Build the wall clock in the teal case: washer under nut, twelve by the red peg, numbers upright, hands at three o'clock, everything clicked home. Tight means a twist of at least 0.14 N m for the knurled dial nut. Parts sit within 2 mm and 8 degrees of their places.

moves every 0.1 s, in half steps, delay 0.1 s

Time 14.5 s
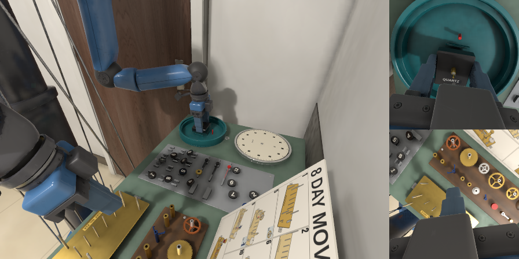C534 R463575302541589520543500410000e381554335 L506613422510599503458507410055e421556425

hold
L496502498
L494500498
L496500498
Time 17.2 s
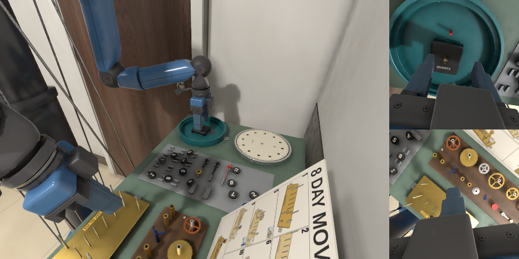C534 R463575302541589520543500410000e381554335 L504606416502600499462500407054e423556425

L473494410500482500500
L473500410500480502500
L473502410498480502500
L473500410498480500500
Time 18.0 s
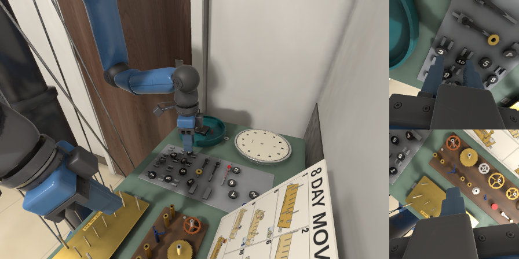C534 R463575302541589519543500410000e381554335 L492604377501600500490500400034e429557425

L483524437500486500500
L489528461498490500500
L495520484
L500506496
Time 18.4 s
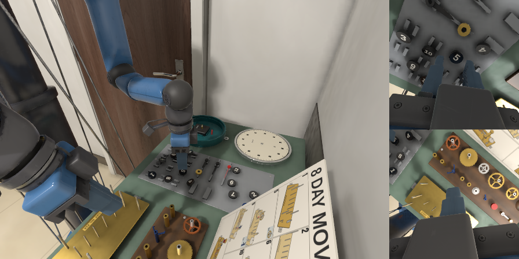C534 R463575302541589520543500410000e381554335 L488609362500600501501501400034e434557421

hold
hold
L500522500
L500542502500498500500
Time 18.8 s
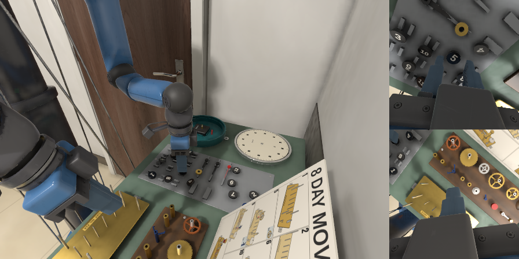C534 R463575302541589520543500410000e381554335 L488610362500600500502500400034e434557420

L500532502
L500514500
hold
hold
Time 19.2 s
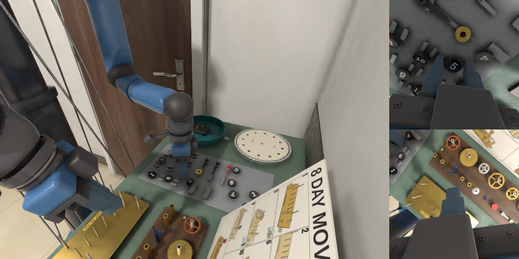C534 R463575302541589520543500410000e381554335 L488616362500600500503500400034e434557421

L500500500500500500466
hold
hold
hold
hold
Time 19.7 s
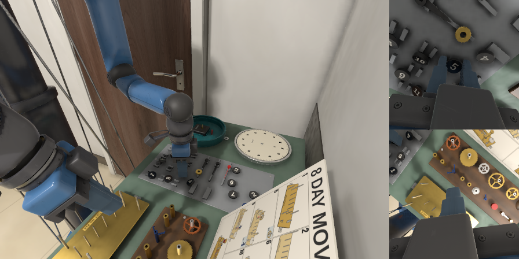C534 R463575302541589520543500410000e381554335 L488617362500600500503500400024e434557421

hold
L498480500
L502460502
L519450513
L540450525500498500500
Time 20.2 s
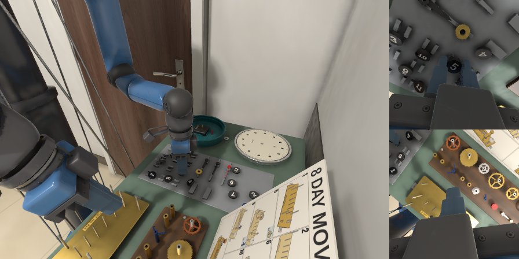C534 R463575302541589520543500410000e381554335 L488612362500600500503500400023e434557421

L563466536
L575484545500498500500
L582494548502496500500
L582500548
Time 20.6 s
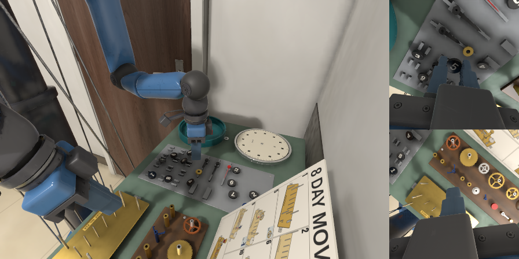C534 R463575302541589520543500410000e381554335 L501604370500600499504499400023e438556418

L582500548500498500500
L582500548500498500500
L582500548502496498500
L582500548
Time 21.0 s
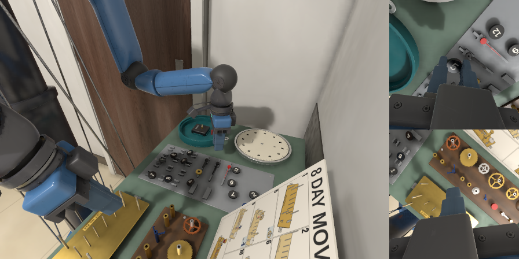C534 R463575302541589520543500410000e381554335 L519605380499600500506500400023e448554415

L582500546500498500500
L577502545500498500500
L561510536500498498500
L540514525500498498500
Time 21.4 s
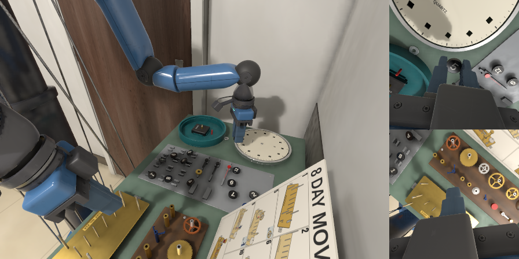C534 R463575302541589520543500410000e381554335 L537605391499600500508500400023e462551415

L519510513
hold
hold
hold
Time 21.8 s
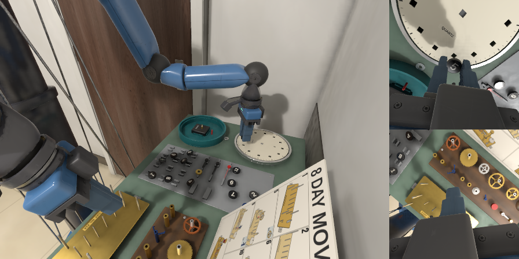C534 R463575302541589520543500410000e381554335 L543607394500600500509500400023e466549415

hold
L500522500500500504500
L500540502500500506500
L500534502
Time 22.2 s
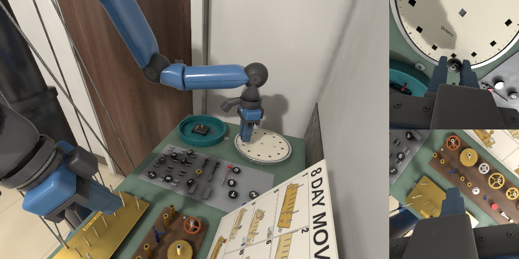C534 R463575302541589520543500410000e381554335 L543609394498600500509500400023e466549415

L500518500
L498508500501500490500
L498504500501500482500
L498506500502500478500
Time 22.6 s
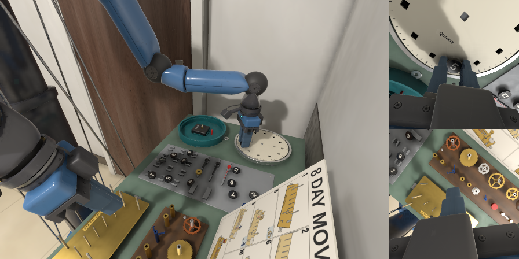C534 R464575302541589520543500410000e381554335 L543615394500600501509501400023e466549415

L498506500502500476500
L498506500502500476500
L500506500502500478500
L502512500501500486500
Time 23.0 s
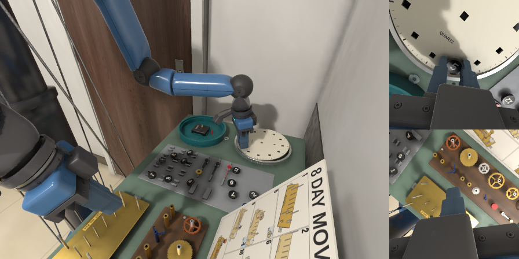C534 R463575302541589520543500410000e381554335 L542616394518598502509500400023e456553417

L504516500
L504520502
L506526502
L506526502
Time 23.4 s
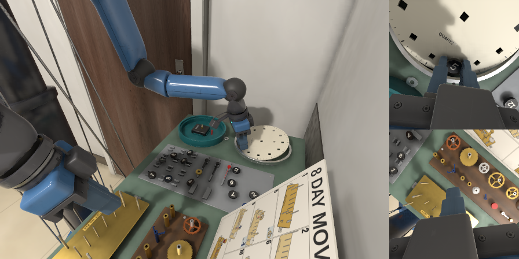C534 R463575302541589520543500410000e381554335 L542617394525597503509500400023e453553417

hold
hold
hold
L502510502
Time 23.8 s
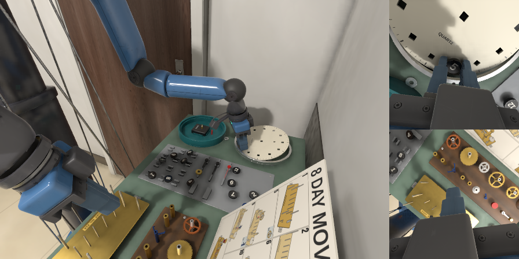C534 R462575302541589520543500410000e381554335 L542617394525597503509501400023e453553417

L500494502498500504500
L500480502499500516500
L502464500498500526500
L500454500496500530500
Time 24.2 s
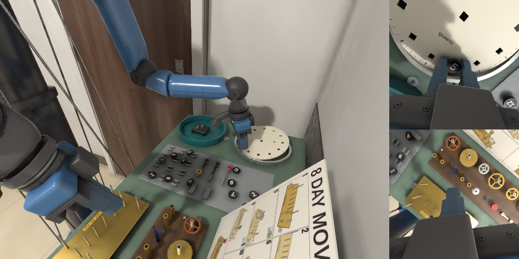C534 R464575302541589520543500410000e381554335 L543616395519598502509500400023e455553417

L494454502498500528500
L469460514499500518500
L438468529
L417482538500500502500
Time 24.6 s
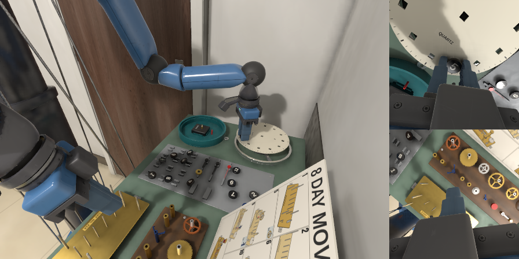C534 R463575302541589520543500410000e381554335 L540606396500600501509501400023e463550416

L407494541
L403498543500500502500
L405500543500502502500
L407502543
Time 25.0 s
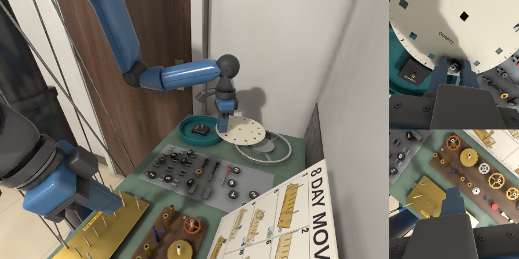C534 R463575302541589520543500410000e381554335 L520604405499600500509500400023e443556422

L407502543500500502500
L405500543500500502500
L409500541
L426506533
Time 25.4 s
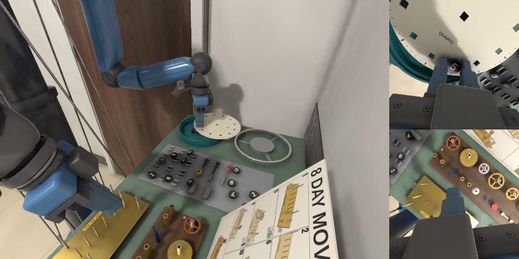C534 R464575302541589520543500410000e381554335 L499604415498600500508500400023e422556426

L448510524
L473508512500500502500
hold
hold
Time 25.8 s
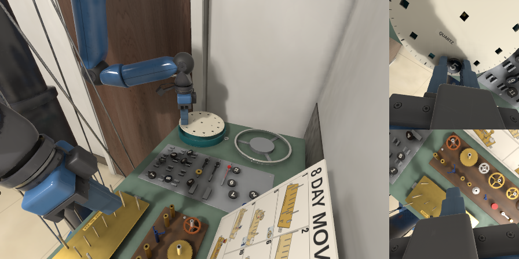C534 R463575302541589520543500410000e381554335 L487605420497600500508500400023e409554426

hold
hold
L498508500500500494500
L500516500497500490500
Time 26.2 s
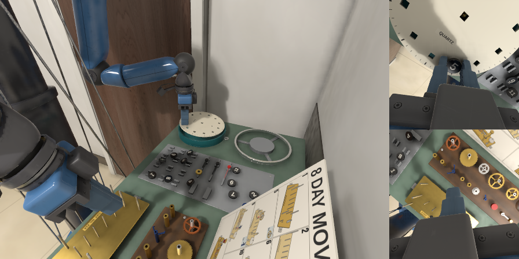C534 R464575302541589520543500410000e381554335 L487606420497600500508500400023e409554426

L500518500497500490500
L500518500497500492500
L500514500
L500510500
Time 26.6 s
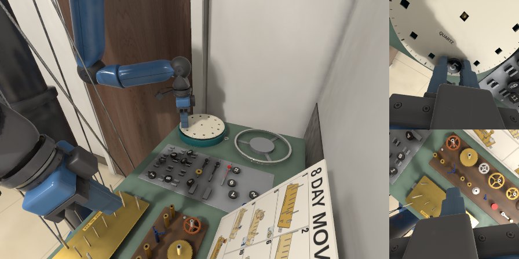C534 R463575302541589520543500410000e381554335 L487610420503600498508498400023e405553426

L500508500
L500508500
L500508500
L500508500
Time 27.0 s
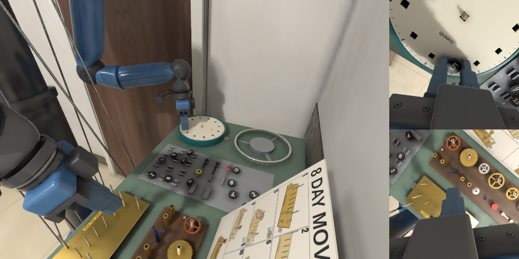C534 R463575302541589520543500410000e381554335 L487612420503600498508498400023e405553426

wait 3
L500500500500500500510
L500500500500500500506
hold
hold
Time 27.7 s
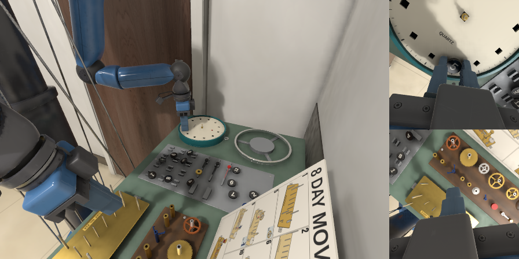C534 R463575302541589520543500410000e381554335 L487613420504600498508498400023e405553426

hold
hold
hold
hold
L498480500
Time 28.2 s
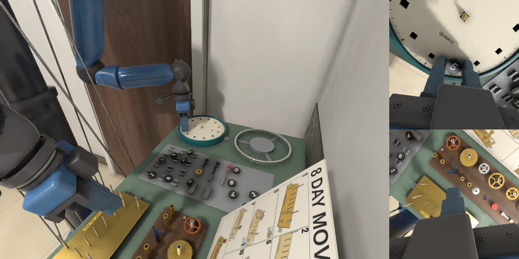C534 R463575302541589520543500410000e381554335 L487613420504600498508498400029e405553426

L502460496500502500500
L514460471500520502500
L528470444502538502500
L541484425502546500500
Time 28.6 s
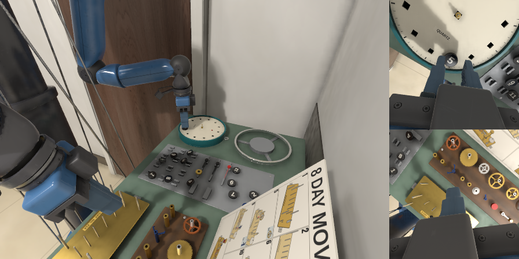C534 R463575302541589520543500410000e381554335 L488607417503600498502498400029e407554427

L546496414502550500500
L546498410502552500500
L546498410500552500500
L546500410500550502500
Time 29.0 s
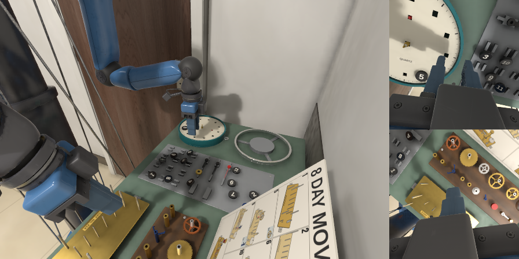C534 R464575302541589520543500410000e381554335 L498604399503600499464500407029e422556428

L546500410500550502500
L546500412500552500500
L546500412500552500500
L546498412500550500500
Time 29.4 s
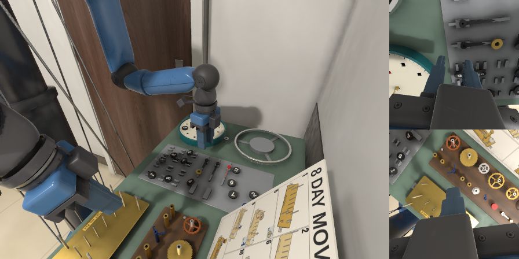C534 R463575302541589519543500410000e381554335 L508605379502600499431501428029e439556419

L546498412500550500500
L546500412500550500500
L546500410500550500500
L546498410500552500500
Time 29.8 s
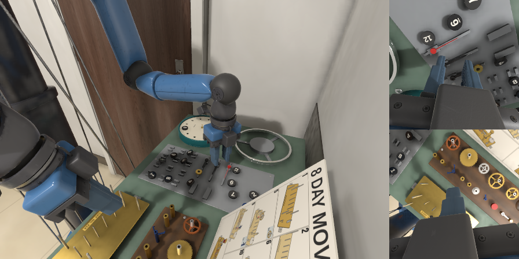C534 R463575302541589519543500410000e381554335 L518605359501600500408501460029e454552407

L546500412500552500500
L544508417500550500500
L541520423500546500500
L530532444498532500500
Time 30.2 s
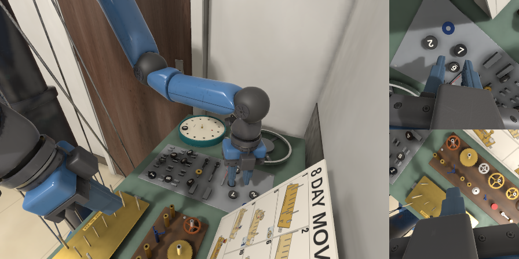C534 R463575302541589519543500410000e381554335 L528606339500600501400500499029e468542391

L516536469498520500500
L507524489
hold
L500500502
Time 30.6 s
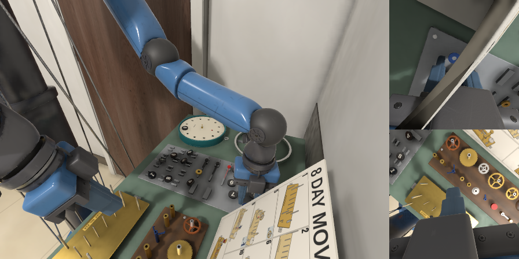C534 R464575302541589520543500410000e381554335 L533612331500600500401500517029e476532383

L500500500500500500500
L500500500
hold
L500504500
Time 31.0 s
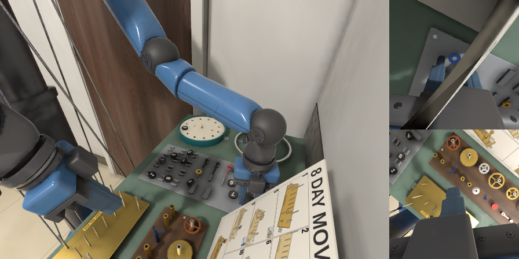C534 R463575302541589520543500410000e381554335 L533612331500600500401500517029e476532382

L498522502
L496538502
L496530502
L500514500
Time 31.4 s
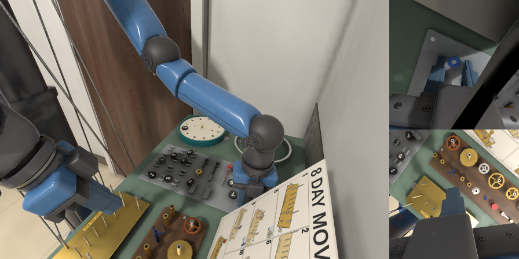C534 R463575302541589520543500410000e381554335 L532617331500600500401500517029e477531381

L500504500
L498502502500500500503
hold
L500502502500500500489
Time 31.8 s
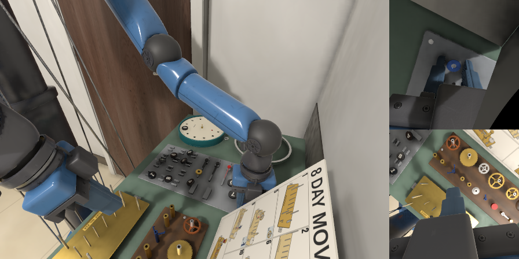C534 R463575302541589520543500410000e381554335 L532619331500600500401500517029e478530381

hold
hold
hold
hold
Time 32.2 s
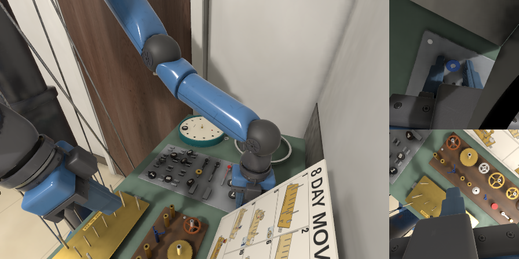C534 R463575302541589520543500410000e381554335 L532619331500600500401500517032e477530381

hold
L498502500500500500496
hold
hold
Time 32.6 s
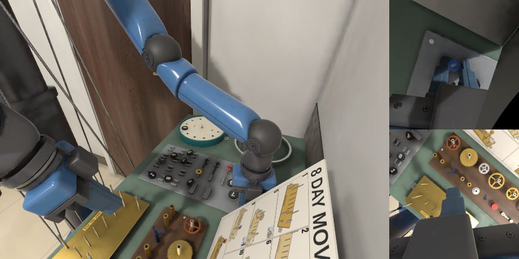C534 R463575302541589520543500410000e381554335 L532619331500600500401500517021e478530381

hold
L500482500
L498460504
L495440516
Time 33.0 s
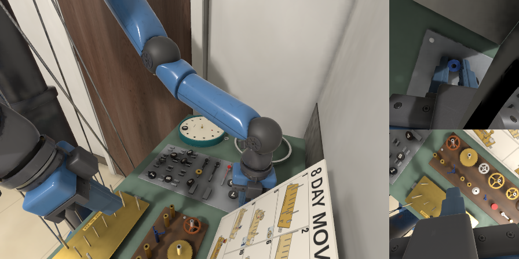C534 R464575302541589520543500410000e381554335 L532616331500600500401500517021e477531382

L489432537
L479448564
L472472588500502502500
L469488600
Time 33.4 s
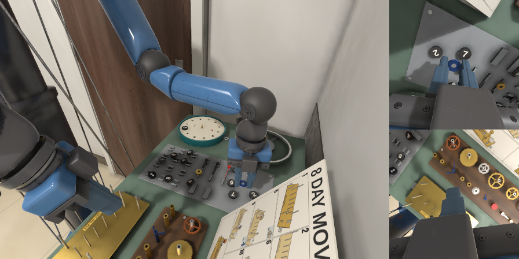C534 R463575302541589520543500410000e381554335 L529604342500600500402501517021e469541391

L467498603502502500500
L467502603502502500500
L467500603
L469500602
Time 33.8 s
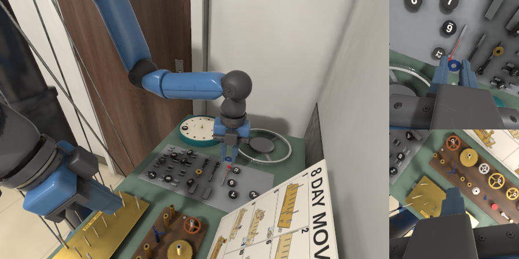C534 R463575302541589520543500410000e381554335 L522603364500600500402500519021e457551406

L467502603502502500500
L467500603
L469500602
L469500600500502502500
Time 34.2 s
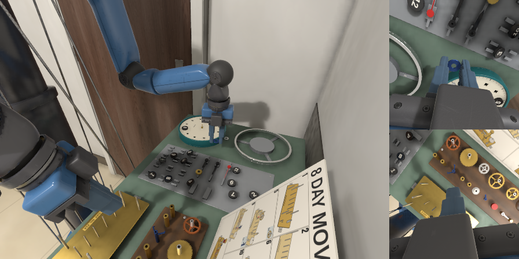C534 R463575302541589520543500410000e381554335 L515603387500600500402501520021e444555418

L469500600
L469502600
L469502600502502500500
L474504584
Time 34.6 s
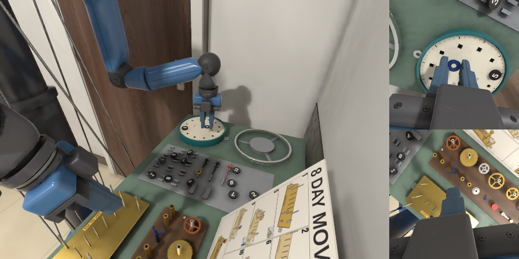C534 R463575302541589520543500410000e381554335 L508603410500600499402500521021e432557424

L480506562
L490506533
L499502510
hold
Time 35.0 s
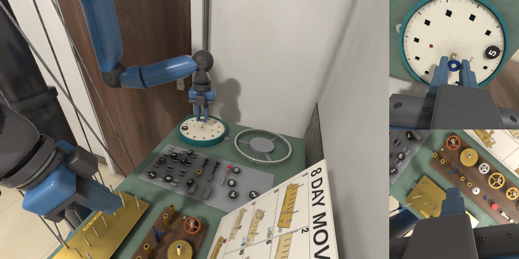C534 R463575302541589520543500410000e381554335 L505604421500600500402500521021e426557425

hold
L500516500
L500532500
L500532500
